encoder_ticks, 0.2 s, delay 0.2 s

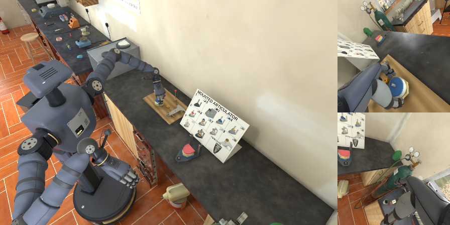R joints 92 54 -66 126 -109 98 -113, 473 -188 1169, 0 0 -100, 100 0 0, 96, tips 15 -12 123, 21 106 124, 4 106 125, -13 107 122, -28 104 102. L joints 36 100 -70 83 149 -53 -97, 350 569 913, 0 0 -100, -63 77 0, 64, tips 15 -8 125, 24 -87 126, 6 -86 126, -10 -40 66, -21 -39 59. Torso joints 737. Base. Camera 780 -496 1973, -21 65 -73, 95 30 -1
3095,2659,1302,3487,808,3161,764,96,15,-12,123,21,106,124,4,106,125,-13,107,122,-28,104,102,2453,3183,1246,2992,3747,1444,947,64,15,-8,125,24,-87,126,6,-86,126,-10,-40,66,-21,-39,59,737,0,0,2048

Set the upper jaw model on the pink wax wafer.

3095,2659,1302,3487,808,3161,764,96,15,-12,123,21,106,124,4,106,125,-13,107,122,-28,104,102,2452,3177,1240,2986,3750,1449,939,65,15,-7,125,24,-86,126,6,-87,126,-10,-40,65,-21,-39,59,737,0,0,2048
